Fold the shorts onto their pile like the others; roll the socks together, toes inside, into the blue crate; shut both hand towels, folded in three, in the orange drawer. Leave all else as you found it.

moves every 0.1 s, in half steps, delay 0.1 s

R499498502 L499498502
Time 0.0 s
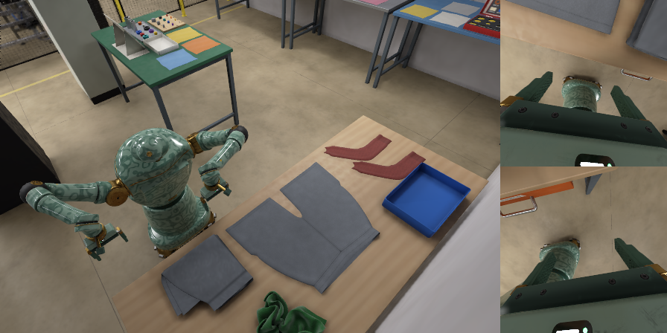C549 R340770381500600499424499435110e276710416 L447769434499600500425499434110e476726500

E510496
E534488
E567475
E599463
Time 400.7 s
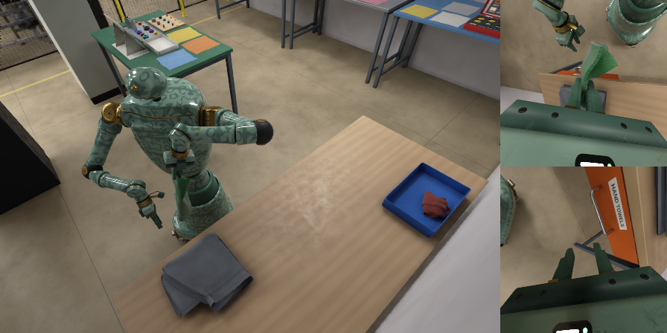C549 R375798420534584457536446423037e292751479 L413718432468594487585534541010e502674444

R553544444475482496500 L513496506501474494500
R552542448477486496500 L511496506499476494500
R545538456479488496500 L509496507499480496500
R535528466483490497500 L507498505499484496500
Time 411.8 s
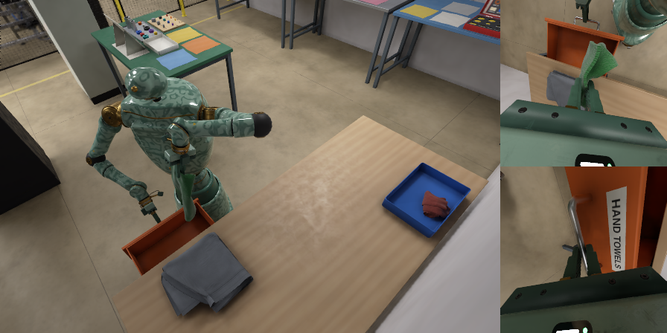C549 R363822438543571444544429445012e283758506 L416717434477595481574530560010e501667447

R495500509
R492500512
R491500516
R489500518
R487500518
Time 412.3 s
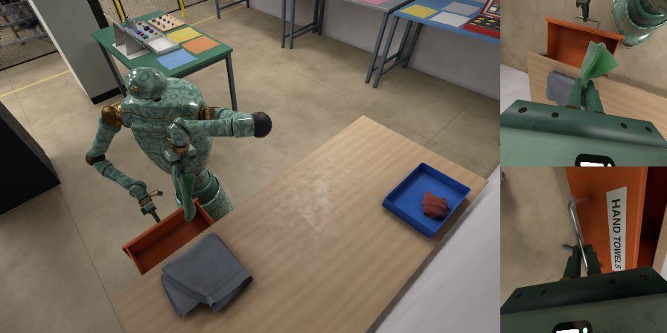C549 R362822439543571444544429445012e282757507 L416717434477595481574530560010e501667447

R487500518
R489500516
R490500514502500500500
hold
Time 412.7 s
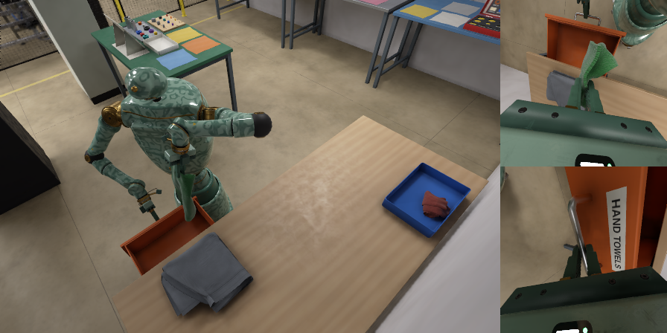C549 R360822442543570444544429445012e280756510 L416717434477595481574530560010e501667447

hold
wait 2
R495500507
R494500511
R490500514
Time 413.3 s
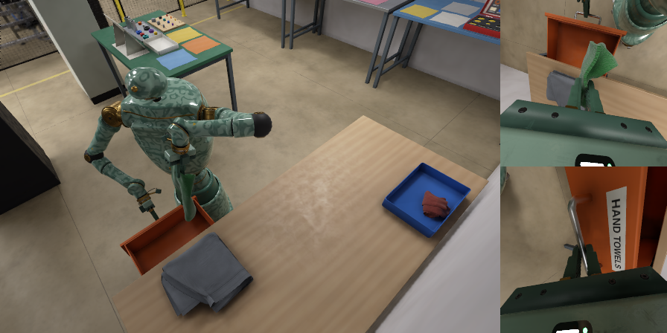C549 R359822442543571444544429445012e280756510 L416717434477595481574530560010e501667447

R489500516
R487500518
R487500518
R489500516
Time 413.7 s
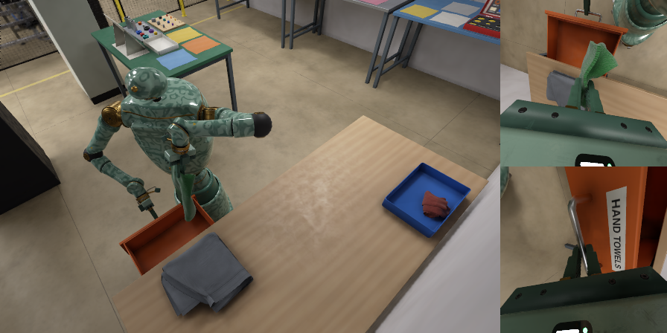C549 R357822445543570444544429445012e278755512 L416718434477595481574530560010e501667447

R492500514
R493500509
hold
hold
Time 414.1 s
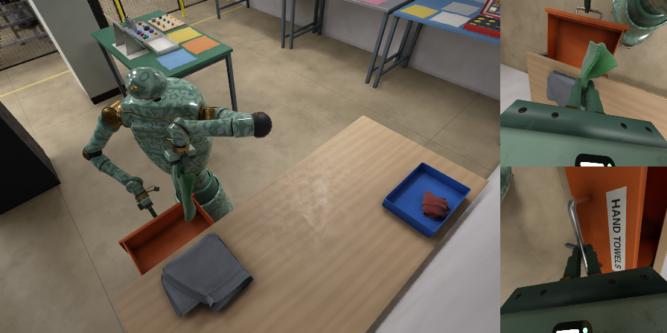C549 R356822446543570444544429445012e277754514 L416717434477595481574530560010e501667447

R497500505502500500522
hold
hold
hold
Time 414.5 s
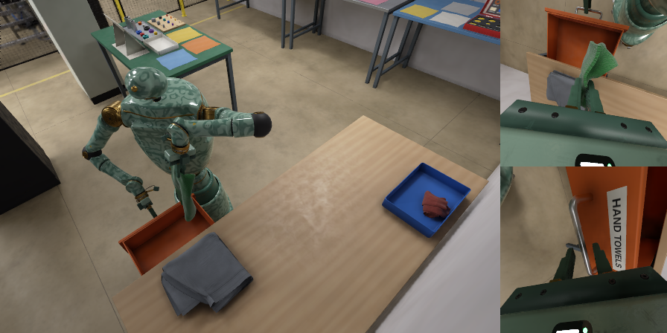C549 R355822447543571444544429444034e277753514 L416717434477595481574530560010e501667447

hold
hold
R500500502
hold
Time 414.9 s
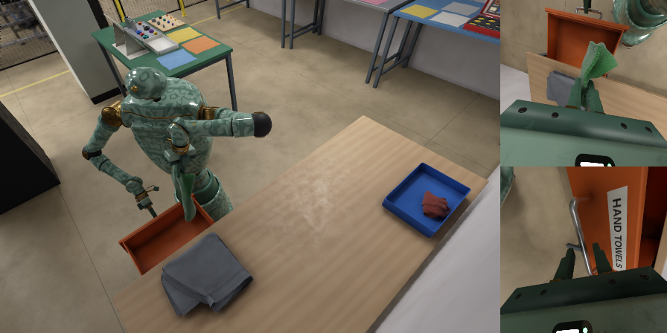C549 R355822447543571444543429444034e277753514 L416717434477595481574530560010e501667447

hold
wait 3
R495492507 L493500497
R490484514 L486500492
R482476523 L478502488500500502500
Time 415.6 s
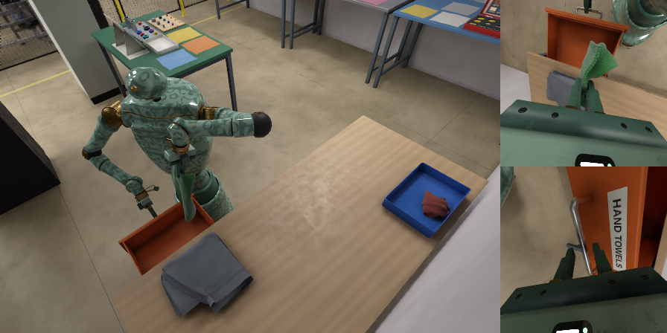C549 R355822448543571444543429444034e277753514 L416718433477595481574530560010e501667446

R476468528500500500503 L471504483
R480462524504504501500 L463506476499500504500
R485462517508506501500 L456508471497500505500
R487464508513510502500 L452510468497500505500
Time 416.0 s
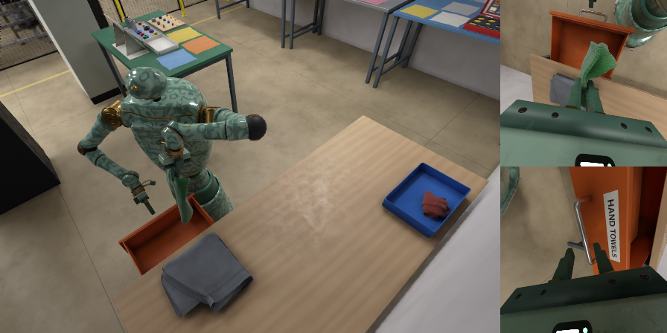C549 R351815453543572445543430443037e272748518 L410719430476595481574531560010e495667442

R486464502515514504500 L449512466497500505500
R484466499517514505500 L449514464495500507500
R484466499519514505500 L447514462
R483468497519514505500 L445516463495498505500
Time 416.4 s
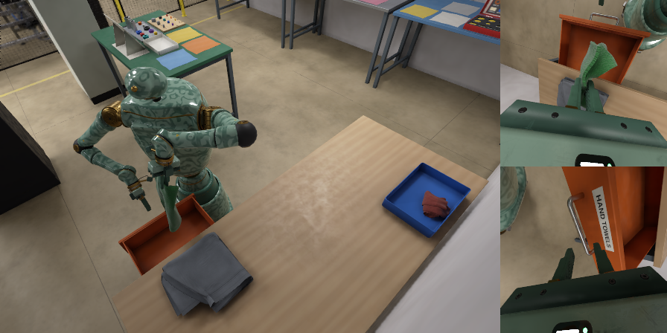C549 R348807454536578449539438432037e269744517 L399722422473594479574534558010e486668435

R483468493519514505503 L445518463495498505500
R480468491519516505500 L447520462495500507500
R480468491517516505500 L447522462495500507500
R480468491517514505500 L447524464495500507500
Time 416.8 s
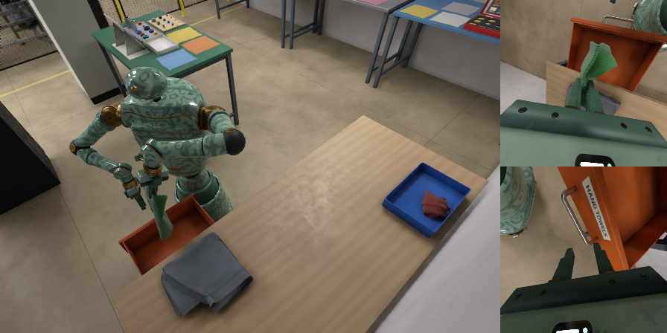C549 R344800452528586458532450420037e267741512 L387726414470593477572538558010e476671429

R478466492519514505500 L449524466
R478464492519514505500 L452526468495500505500
R476462492519516505500 L456528469495498507500
R476460492517520505500 L459530473495498505500
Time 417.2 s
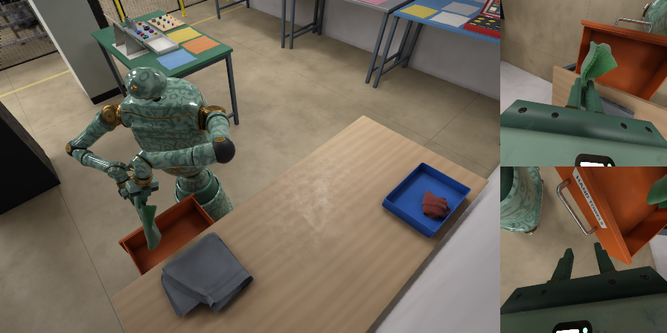C549 R339793451521592467524462411040e266738506 L376732406468591475571541557010e466676425

R474460492517524507500 L461534476497500505500
R470458491518526509503 L464540478497500505500
R468456491518528511500 L466544479497500505500
R468454491520528511500 L466550479497500505500e470530493
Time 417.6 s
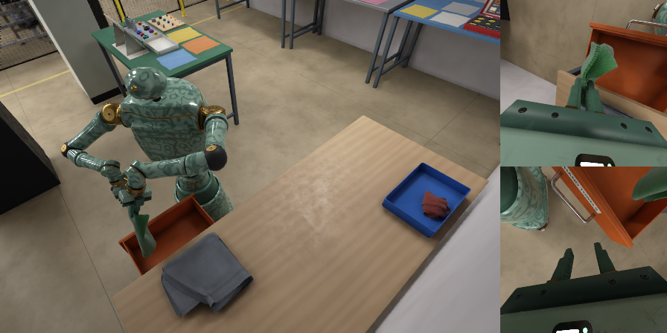C549 R333784449512597477510475404043e266734499 L367739401465590473570544556010e458683422

R466454490520528509500 L468552481496500503500e468536493
R468458489515524507500 L473550484496500503500e473538495
R472462493514520508500 L478546488496500503500e481532497
R479470494511516506500 L485532493497500505500
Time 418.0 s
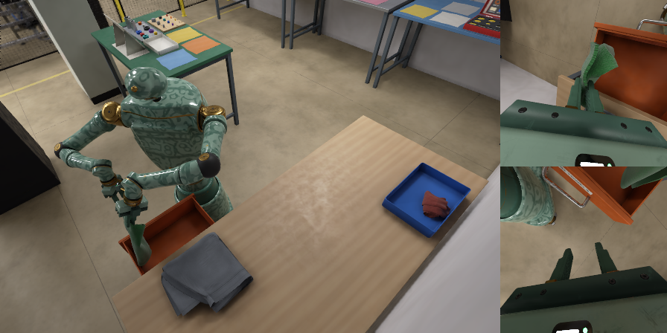C549 R326775447502599488491489401043e265727492 L360751397464589471569546556010e451691421

R485480496509512505500 L489522496
R492490499 L496512499
hold
L500498500
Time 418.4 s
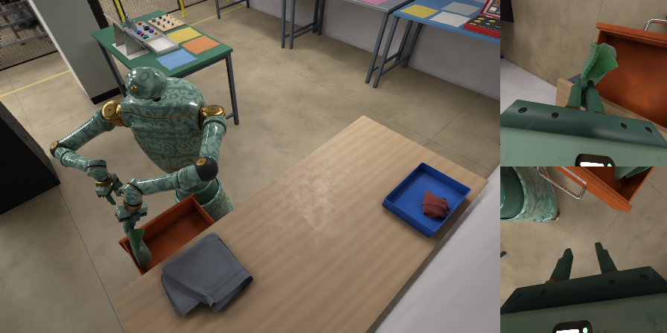C549 R323770446498600495483495402043e265722489 L358756395463588471569548555010e449695420

hold
hold
hold
hold
